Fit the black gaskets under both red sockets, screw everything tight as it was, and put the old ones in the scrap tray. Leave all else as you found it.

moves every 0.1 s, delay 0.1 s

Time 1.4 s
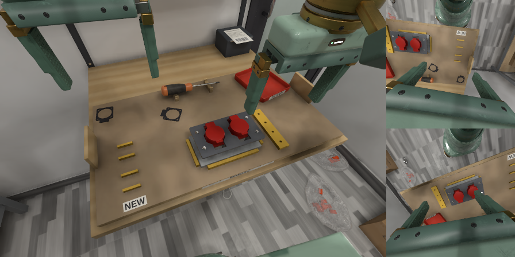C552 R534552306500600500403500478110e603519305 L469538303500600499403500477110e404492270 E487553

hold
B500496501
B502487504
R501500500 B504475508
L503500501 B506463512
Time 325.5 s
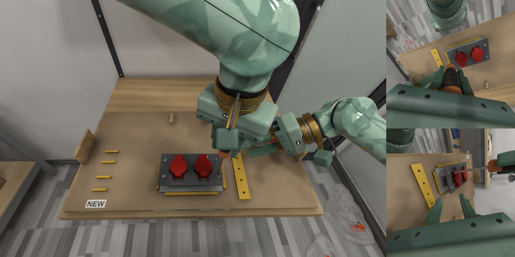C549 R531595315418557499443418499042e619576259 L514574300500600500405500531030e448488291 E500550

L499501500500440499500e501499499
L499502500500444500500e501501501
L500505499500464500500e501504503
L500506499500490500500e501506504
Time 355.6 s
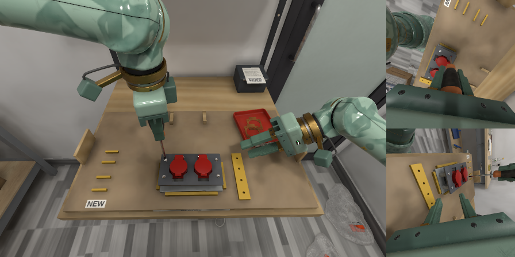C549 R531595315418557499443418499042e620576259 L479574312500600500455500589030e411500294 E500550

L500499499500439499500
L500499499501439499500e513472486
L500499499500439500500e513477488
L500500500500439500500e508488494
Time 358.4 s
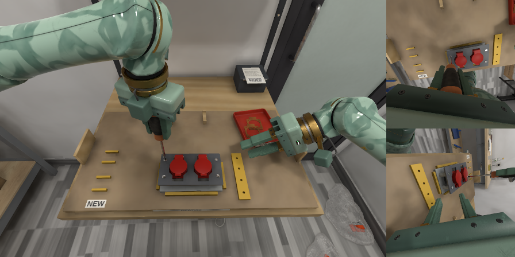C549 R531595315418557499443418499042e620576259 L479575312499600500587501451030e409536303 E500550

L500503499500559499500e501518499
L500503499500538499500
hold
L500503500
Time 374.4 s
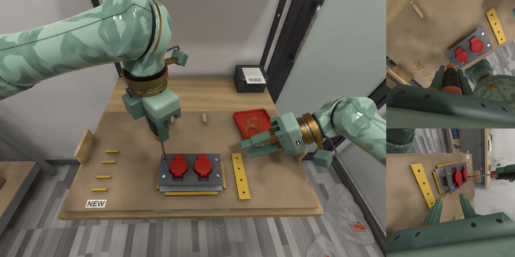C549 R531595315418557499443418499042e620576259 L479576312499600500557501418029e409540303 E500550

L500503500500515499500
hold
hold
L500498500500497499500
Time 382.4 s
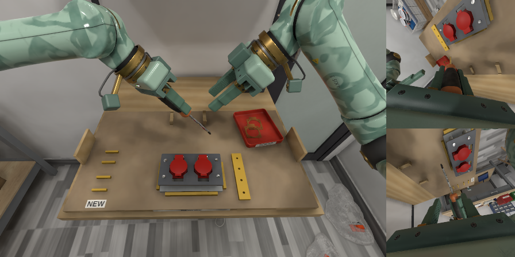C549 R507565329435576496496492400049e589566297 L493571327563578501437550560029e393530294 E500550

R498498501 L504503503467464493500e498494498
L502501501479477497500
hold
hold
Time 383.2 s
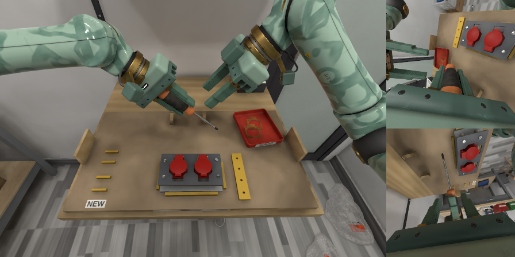C549 R504565331437578499503501400049e585566298 L494572330570571502429570499029e392529294 E500550

R481522500
R483520499e483517496
R485517499
R491510499
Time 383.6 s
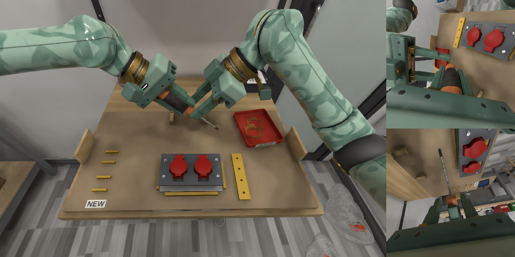C550 R496575331437577498503500400046e579574297 L494572329571571502429571498029e392529293 E500550

L500500500
hold
R501500499500500500460
R500500500500500500460
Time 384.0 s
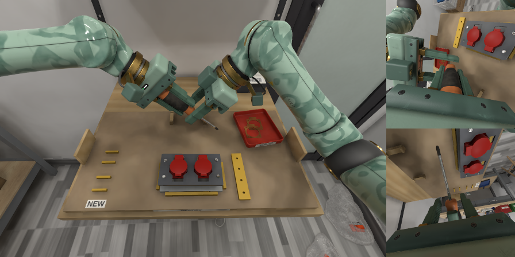C549 R494578331436577498503501400046e577576296 L494573330571571502429571499029e392529294 E500550

R500499500500500500469
R500499500
hold
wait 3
L500500499500500500517
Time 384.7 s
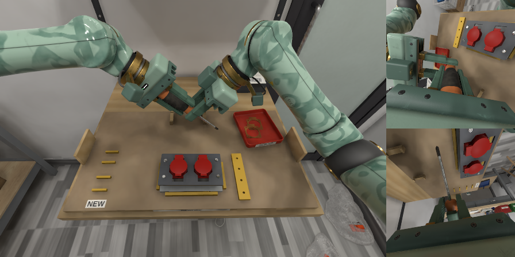C549 R494578331436577498503501400026e577576296 L494573330571571502429571498029e392529294 E500550

hold
hold
hold
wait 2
L495494499
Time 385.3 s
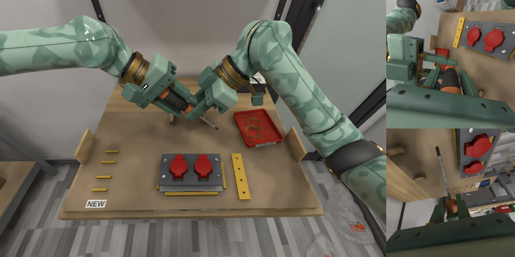C549 R494578331437577498503501400026e577576296 L494573330571571502429571498046e392529294 E500550

L487486499500500500503
L477475499500500500507
L468467498
R500503505501500496500 L460467497500500504503
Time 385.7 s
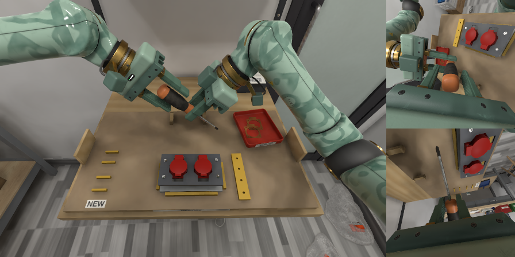C550 R494578331436577498503500400026e577576296 L487565329571571502429571498053e388527290 E500550

R499510516502501490500 L453473496500500510500
R498518529504502483500 L448486493499500518500
R498524540505503477500 L442502490499501528500
R497527546506503473500 L439512488499501535500e499472488
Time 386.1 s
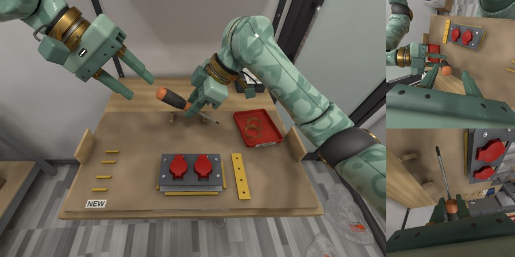C549 R493584340451587502502503400026e573572300 L467557327557582502418557498056e380521281 E500550

R497528549507504472500 L438514488499500537500
R498527545506504474500 L444512489499500534500
R499526537506503478500 L455509491499500527500
R500527526505502484500 L471505494499500518500
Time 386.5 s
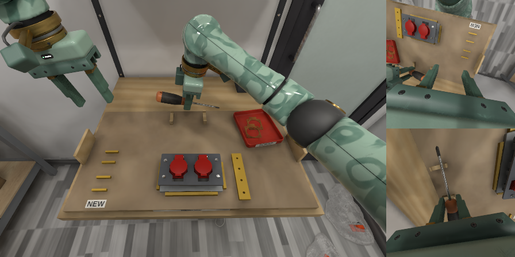C550 R492597360491599510500511401026e549558306 L441563322508600501400508498056e380510276 E500550

R501528514503501490500 L487502497500500509500
R500528506 L497500499500500504500
R500527502501500499500
R500523500
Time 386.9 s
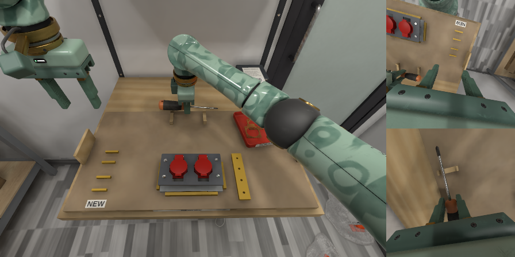C549 R492609364500599513500513401026e541560304 L438563321500600500400500498056e381508276 E500550

R500516499
R500510499
R500507499
R499505499
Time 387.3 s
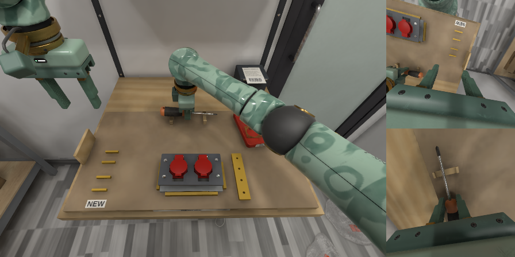C549 R492615364500599513501513401026e541562303 L438563321500600500400500498056e381508276 E500550

hold
R500500500
hold
hold
R501499499500500500518
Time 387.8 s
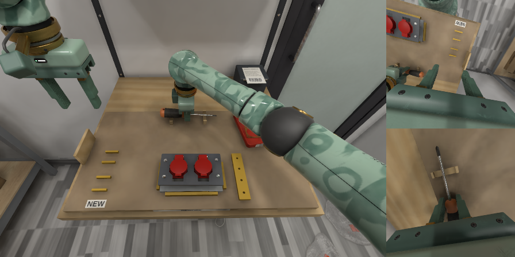C549 R492615364500599513501513401026e541562303 L438563321500600500400500498056e381508276 E500550

hold
hold
hold
hold
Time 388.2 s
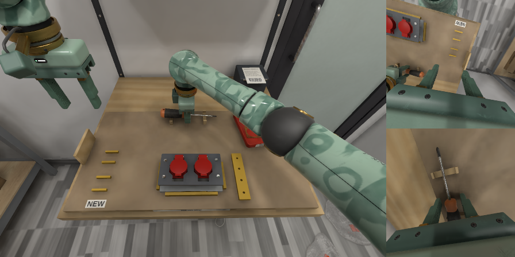C549 R492615364500599513501513401044e541562303 L438564321500600500400500498056e381508276 E500550

hold
R500493499500500500505
R500481497
R502467496500500500507
R506456496
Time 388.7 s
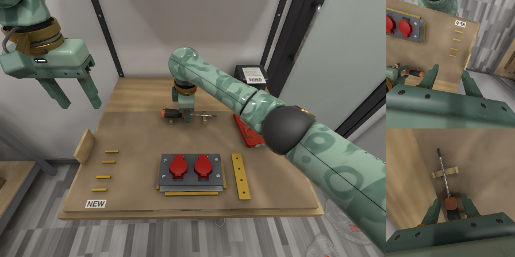C550 R492610363500599513501513401055e543560304 L438564321500600500400500498056e381508276 E500550

R513450498
R519451501500500500500
R521457503
R518466503
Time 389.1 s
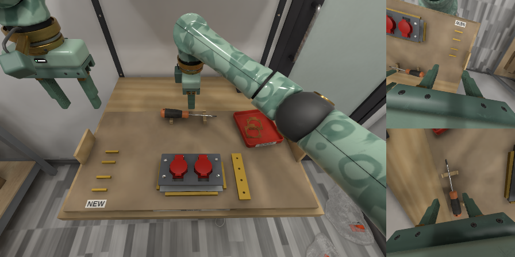C549 R498590363500599514501514401055e549553307 L438563321500600500400500498056e381508276 E500550

R512478502
hold
R501498500
hold
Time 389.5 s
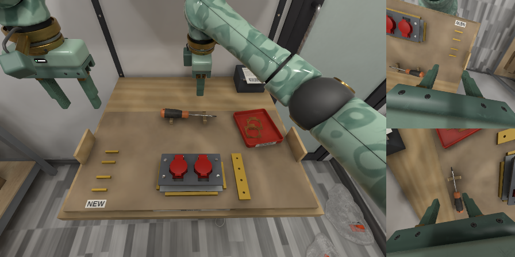C549 R502583364500599514501514401055e551550308 L438564321500600500400500498056e381508276 E500550

hold
hold
hold
hold
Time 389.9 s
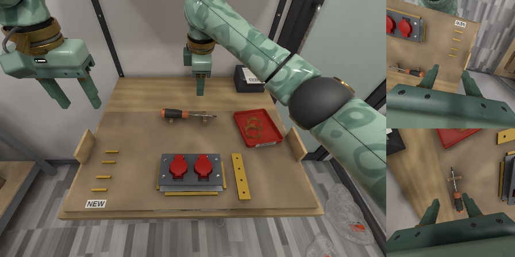C549 R502583364500599513501513401055e551550308 L438563321500600500400500498056e381508276 E500550

hold
hold
hold
hold
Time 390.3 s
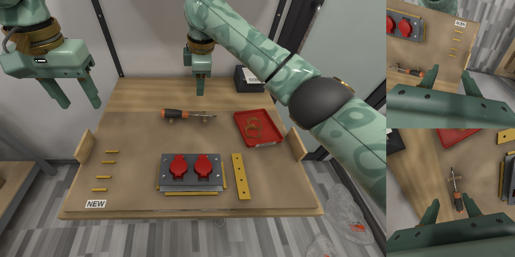C549 R502583364500599513501513401055e551550308 L438563321500600500400500498056e381508276 E500550

done
